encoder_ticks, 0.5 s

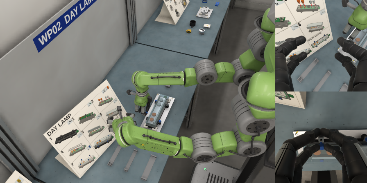R joints -24 18 62 11 36 -111 150, 566 17 82, 0 -1 -100, 0 -100 1, 0, tips 18 -6 146, 18 5 146, -18 13 147, -18 -10 147. L joints 24 -11 69 59 88 -119 70, 587 219 239, 48 -59 -65, -77 -63 0, 60, tips 18 38 147, 18 -38 147, -18 -38 146, -18 38 146. Torso joints 783. Base. Camera 196 787 1172, 31 -60 -74, -91 -41 -5
1776,2249,2757,2174,2455,785,3754,0,18,-6,146,18,5,146,-18,13,147,-18,-10,147,2318,1923,2836,2718,3049,697,2849,60,18,38,147,18,-38,147,-18,-38,146,-18,38,146,783,0,0,2048

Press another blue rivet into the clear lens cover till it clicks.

1771,2231,2726,2216,2449,802,3751,0,18,1,142,18,-9,139,-18,-3,140,-18,5,140,2319,1924,2835,2717,3050,697,2849,60,18,38,147,18,-37,147,-18,-38,147,-18,38,147,783,0,0,2048
